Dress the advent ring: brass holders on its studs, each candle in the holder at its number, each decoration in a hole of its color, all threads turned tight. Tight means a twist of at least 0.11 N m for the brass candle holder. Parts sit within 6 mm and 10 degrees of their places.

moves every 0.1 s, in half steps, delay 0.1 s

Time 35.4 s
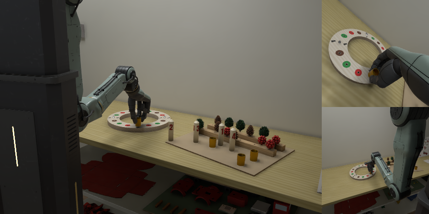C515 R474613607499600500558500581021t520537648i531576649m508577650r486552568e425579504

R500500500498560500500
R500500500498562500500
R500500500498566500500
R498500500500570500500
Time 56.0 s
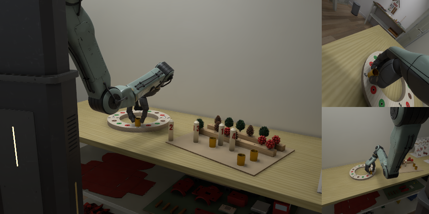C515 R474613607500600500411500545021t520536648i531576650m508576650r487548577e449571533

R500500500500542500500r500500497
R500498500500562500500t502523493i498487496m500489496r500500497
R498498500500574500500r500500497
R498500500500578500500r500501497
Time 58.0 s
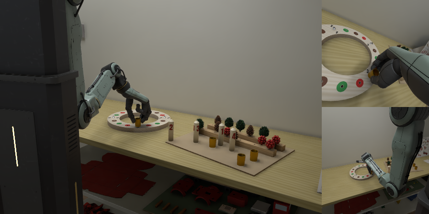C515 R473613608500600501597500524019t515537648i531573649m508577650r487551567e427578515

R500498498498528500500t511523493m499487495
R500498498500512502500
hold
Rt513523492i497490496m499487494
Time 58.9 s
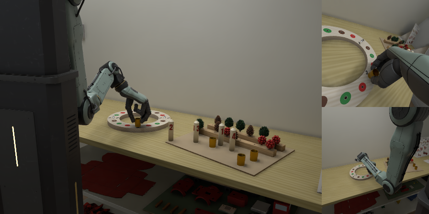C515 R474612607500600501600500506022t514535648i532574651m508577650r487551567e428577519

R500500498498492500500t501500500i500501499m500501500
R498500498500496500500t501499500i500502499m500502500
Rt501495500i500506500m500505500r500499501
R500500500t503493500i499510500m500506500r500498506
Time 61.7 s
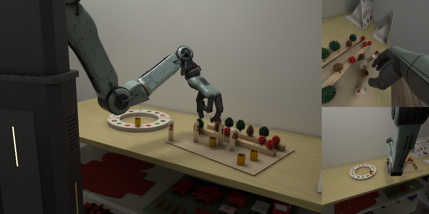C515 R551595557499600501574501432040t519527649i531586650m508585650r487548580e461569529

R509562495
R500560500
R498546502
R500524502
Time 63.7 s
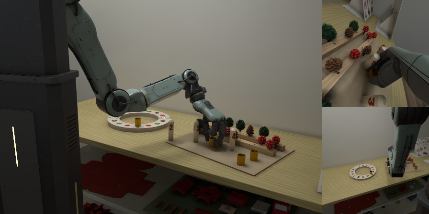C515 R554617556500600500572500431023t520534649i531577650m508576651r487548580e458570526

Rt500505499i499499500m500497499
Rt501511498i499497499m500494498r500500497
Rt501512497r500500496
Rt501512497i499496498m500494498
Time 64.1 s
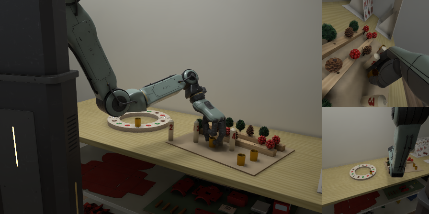C515 R554617556500600500572500431022t520535649i531575650m508575650r487549578e458570526

Ri499495498r500500497
R500498500r500500497
R500484500r500500497
R500464500r500501497
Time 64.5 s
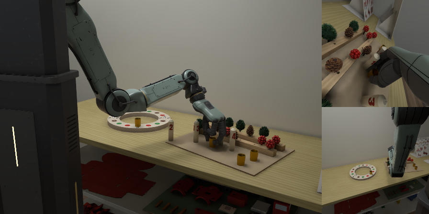C515 R553616556500600500572500431021t520535649i531576650m508575650r487549574e458570526

R500440500r500501497
R500424500
R497420504500496500500t501513496i499494498m499493497r500501497
R494424509500490502500t501514496m499492497
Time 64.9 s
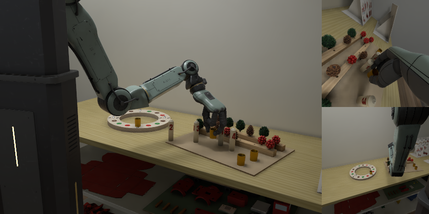C515 R554603556501600500573500431021t520535649i531576650m508575650r487550570e460569528

R491442519500482502500t501515496i499493498m499491497r500501498
R487462528500472500500r500502498
R482478531500466500500
R480486533500464500500
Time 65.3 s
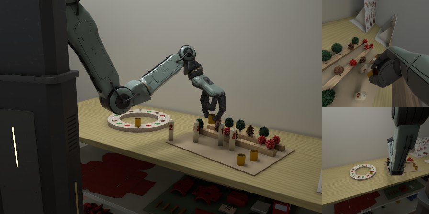C515 R551591561500600500583500444020t520536649i531576650m508574650r487552567e459570528

R482490533500464500500
R480492533500464500500
R482494533500464500500
R482496533502464500500
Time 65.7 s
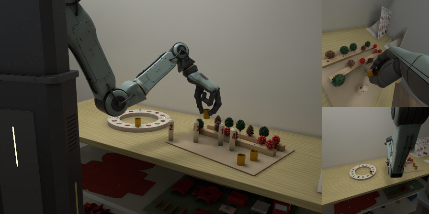C515 R547589568500600499595500469020t520536649i531575650m507574650r487552567e455571527

R480498533502464500500
R480498533500464500500
R482500535500464500500
R482500535502464500500
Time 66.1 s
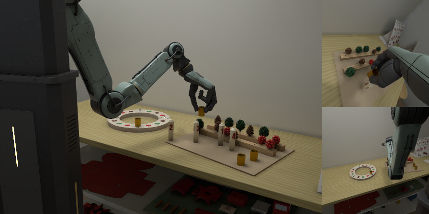C515 R542589576500600499600500497020t520536649i531575650m507574650r487552567e452572525

R480500533502464500500
R480502531502464500500
R482502533500464500500
R482500533500464500500
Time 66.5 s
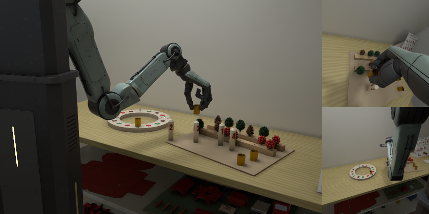C515 R538589583500600500597500525020t520536649i531575650m507574650r487552567e451573524

R482500535502464500500
R482500533502464500500
R482500533502464500500
R482500531502466500500t500515496m500492496
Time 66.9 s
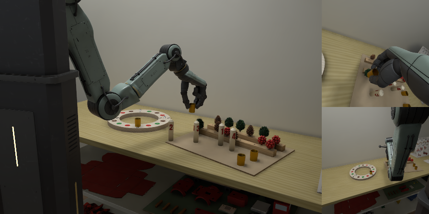C515 R534590591500600500586500550020t520536649i531575650m507574650r487552567e451573524

R489502518500480502500
R497500506500494502500
hold
hold
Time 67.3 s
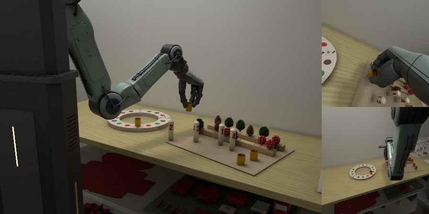C515 R532590594500600500579500561020t520536649i531575650m508574650r487552567e452573525

R491500515502486500500
R483502529502470500500
R480502535500464500500
R480502533500462500500
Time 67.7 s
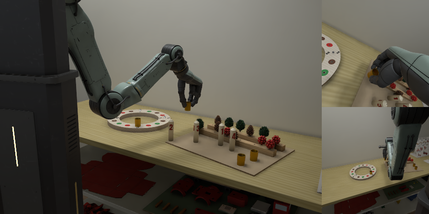C515 R530590598500600500570500572020t519536649i531575650m508574650r487552567e453572526

R482500533500462500500
R482500533502464500500
R480500535502464500500
R480500535500464500500
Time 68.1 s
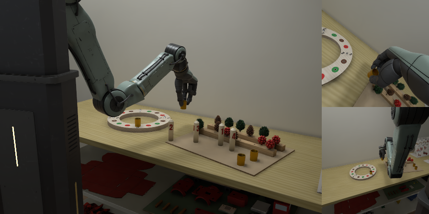C515 R525590606500600500547500588020t519536649i531575650m508574650r487552567e456571529

R482500535500464500500
R482502533502464500500
R482500533502464500500
R480500535500464502500
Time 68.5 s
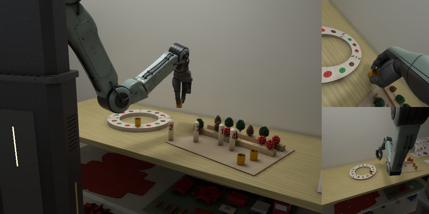C515 R521591614500600500520500598020t519536649i531575650m508574650r487552567e460568533

R480500535500464502500
R480502535500464500500
R482504535502464500500
R482504535502464500500
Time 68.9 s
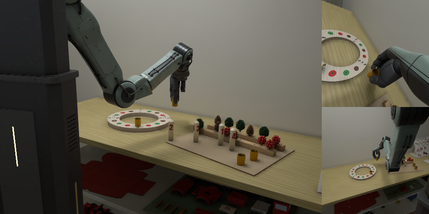C515 R516591621500600500492500600020t519536649i531575650m508574650r487552567e464564539

R480506533500464500500
R480506535500466500500
R482508535502466500500
R480512535502464500500
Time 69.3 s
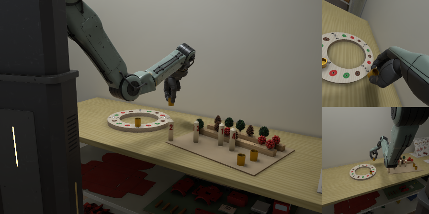C515 R512593629500600500466500594020t519536649i531575650m508574650r487552567e468559546

R480516535500464500500
R482520535500464500500
R482530533500468500500
R485540528500472500500
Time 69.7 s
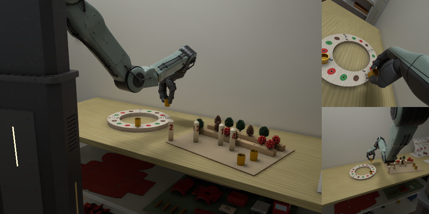C515 R508597637500600500441500581020t519536649i531575650m508574650r487552567e472552554

R491544517500482500500
R495540505
R498522500
R500506498502500500500
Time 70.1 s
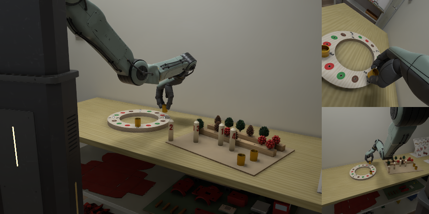C515 R506606640500600499433500574020t519536649i531575650m508574650r487552567e473549557

hold
hold
R500506502502500500500
R500512502504500501500
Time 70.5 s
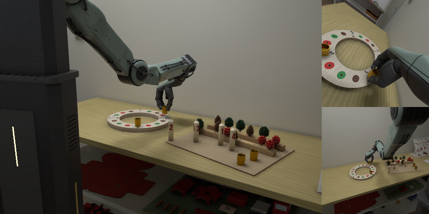C515 R506607640500600501433499574020t519536649i531575650m508574650r487552567e473549557

R500514500
R500512500
R500510500
R500512500
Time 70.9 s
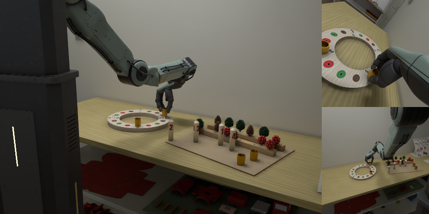C515 R506610640499600502433498574020t519536649i531575650m508574650r487552567e473549556

R500514500
R500512500
hold
hold
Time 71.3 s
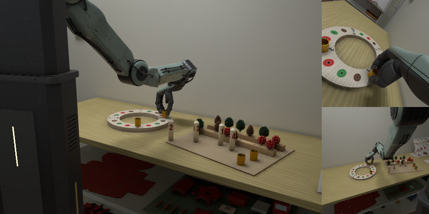C515 R506612640499600502433498574020t520536649i531575650m508574650r487552567e473549557

hold
R500502500498514500500
R500502502496528499500
R500502500496542499500
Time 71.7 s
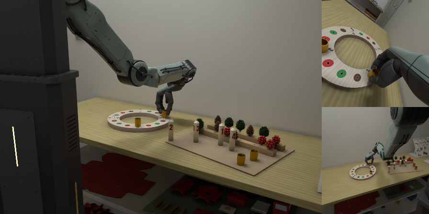C515 R506612640499600501438499578020t519536649i531575650m508574650r487552567e471552555

R500502500498552500500
R500502500500562500500
R500502500500568498500
R498502500500568498500
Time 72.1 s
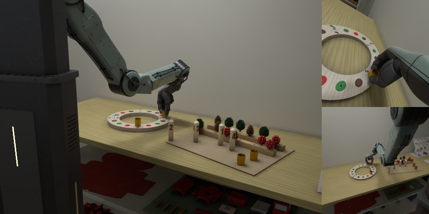C515 R506612640499600500475500597020t519536649i531575650m508574649r487552567e461562546

R498502500500568500500
R500502500500566500500
R500502500500564498500
R498502502500562498500
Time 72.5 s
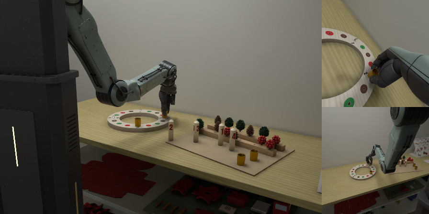C515 R506612640499600500524500597020t519536649i531575650m508574649r487552567e452568541

R498502502500562498500
R500502502500562500500
R500502502500562500500
R498502502500562500500
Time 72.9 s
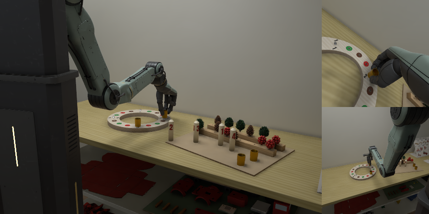C515 R506612640499600500565500576020t518535649i531575650m508574649r487552567e446569541

R498502502498562498500
R498502502498564500500
R497502504498568500500
R497502504498570500500
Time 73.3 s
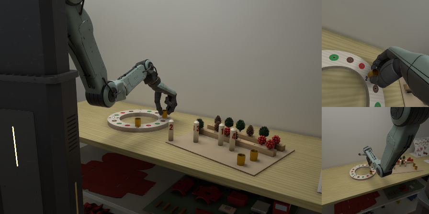C515 R506612640499600501593500537020t518536649i531575650m508574649r487552567e444566548

R497502504498572500500
R499502504500572500500
R500502502500568500500
R498502502498562500500
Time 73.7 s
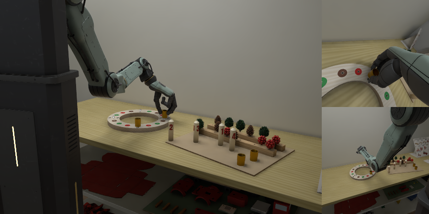C515 R506612640500600501599500484020t517536648i531575650m508575649r487552567e446558561

R497502504498554500500
R499502504498550502500
R500500502500544502500t504515496m500490496
R498500502500538502500
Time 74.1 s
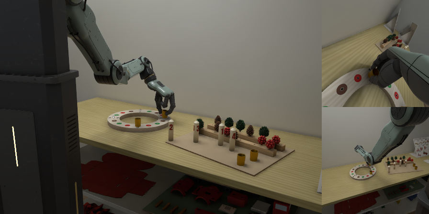C515 R506612641500600500584500446020t517536648i531575650m508575650r487552567e449547573

R499502504500530502500
R500502502500520502500t502510498i499495499m500493498
R500502502500510500500t500503500i500498500m500498500
R500502502498504500500t499500500i500500499m500501500
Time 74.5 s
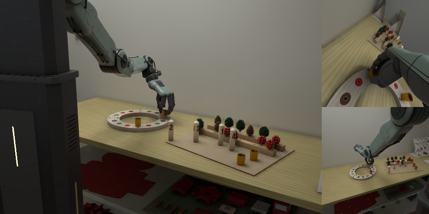C515 R506612641500600501572500431021t518535649i531575650m508575650r487552567e452540579

Rt500500499i500501500
Rt500500499i500501500m500501500
Rt500499500i500501500m500501500
Rt500496500i500503500m500503500
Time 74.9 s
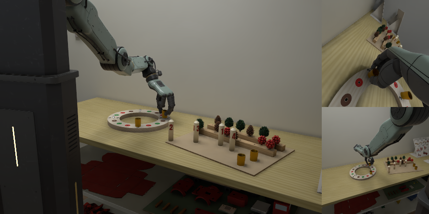C515 R506612641500600500572500430024t517534648i531577650m508577650r487552567e452539580

Rt501495501i499506500m500506500r500498504
R500500500502498500500t501497500i499505500r500497507
R502500498500488500500t501499500i500502500m500503500r500497509
R503502496500476500500t501500500m501500500r500498507
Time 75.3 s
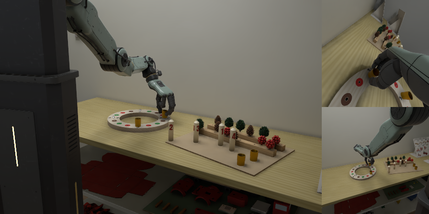C515 R506613641500600500574500433034t518530649i530582650m508583650r487549574e451541578

R500502498500470500500m500499500r500499505
R498500498500466500500r500500503
R500498500500458500500
R500500500500452500500r500500501
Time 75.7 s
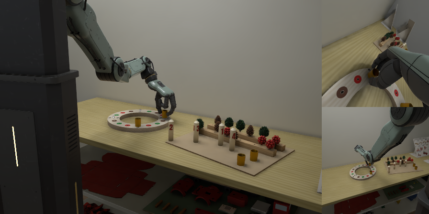C515 R506613640500600500590500456033t519530649i531582650m508582650r487548579e448551569

R500502498500448500500
R500502498502442500500
R500500500502434500500
R500500498502428500500
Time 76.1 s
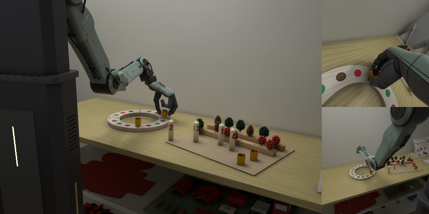C515 R506613640499600500600501499033t519530649i531582650m508582650r487548579e445562556

R500500498502428498500
R500500498502432498500
R500500500500434500500
R500502500500436500500
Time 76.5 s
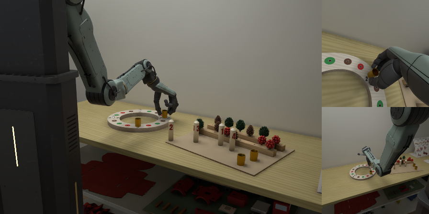C515 R506612640500600499587500550033t519530649i531582650m508582650r487548579e445568545

R500502498502438502500
R502500498502438502500
R502502498502438500500
R500502500502440500500
